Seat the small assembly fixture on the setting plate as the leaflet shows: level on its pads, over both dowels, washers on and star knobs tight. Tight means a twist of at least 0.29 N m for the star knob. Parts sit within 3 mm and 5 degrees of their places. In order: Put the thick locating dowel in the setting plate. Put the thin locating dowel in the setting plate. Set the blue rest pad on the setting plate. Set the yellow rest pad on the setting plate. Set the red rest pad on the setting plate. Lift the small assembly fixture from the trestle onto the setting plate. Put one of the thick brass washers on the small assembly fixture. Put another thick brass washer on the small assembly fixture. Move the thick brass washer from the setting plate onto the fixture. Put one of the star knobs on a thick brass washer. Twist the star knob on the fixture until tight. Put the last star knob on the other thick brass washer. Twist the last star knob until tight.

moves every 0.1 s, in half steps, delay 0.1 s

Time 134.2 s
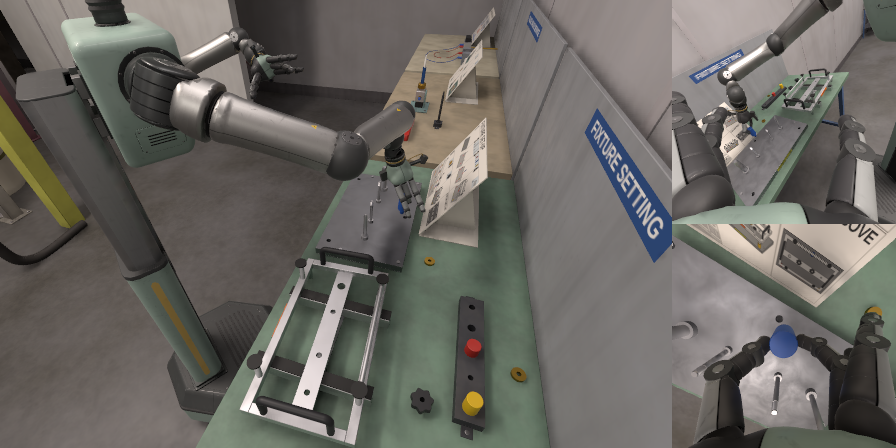C541 R553660469528596508529499404026t500477644i523589640m500521646r477581644e504580396 L448584520539513409414541470126t500576645i523397629m500426647r477397629e345589571

R497512500
hold
hold
hold
hold
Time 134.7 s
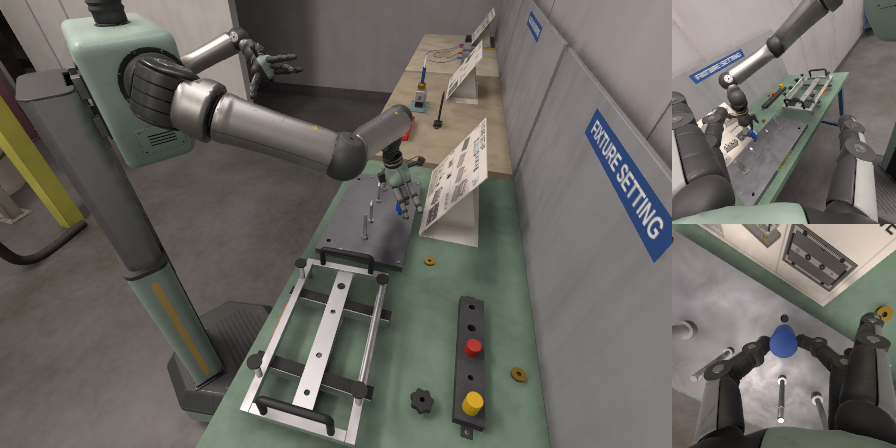C541 R554661468528596508529500404026t500477644i523589640m500521646r477581644e503581396 L448584519539513409414541470126t500576645i523397629m500426647r477397629e345589571

hold
R498498497
R499498496
hold
hold
hold
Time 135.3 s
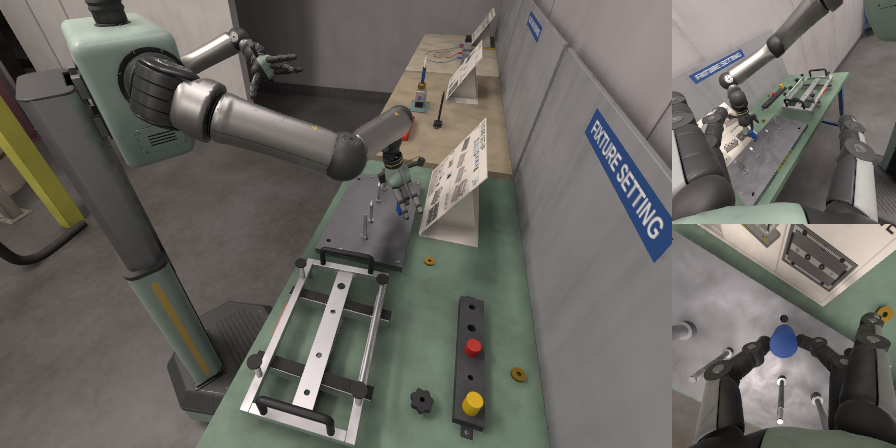C541 R554661468528596508529500404026t500477644i523589640m500521646r477581644e503581396 L448584519539513409414541470126t500576645i523397629m500426647r477397629e345589571

R506498501
R515500503
R521502504
R518502503
R512500503
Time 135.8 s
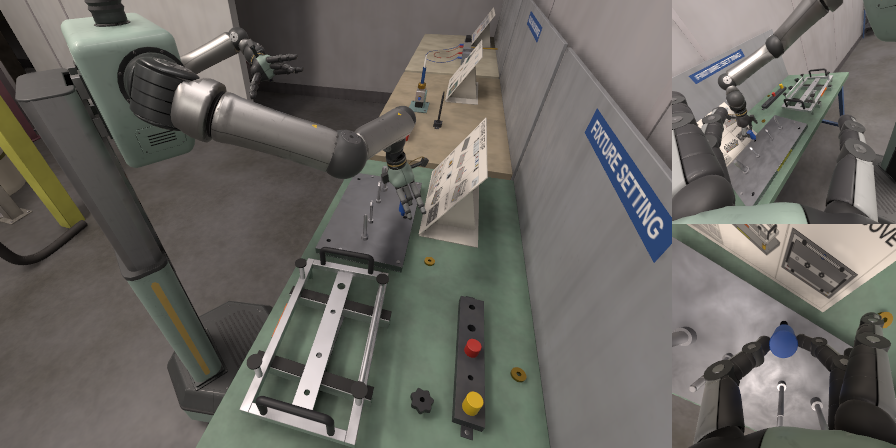C541 R558662469528596508529500404026t500477644i523589640m500521646r477581644e503581399 L448584520539513409414541470126t500576645i523397629m500426647r477397629e345589571

R506498501
R502500499
R496502498
R496506498
R499508498
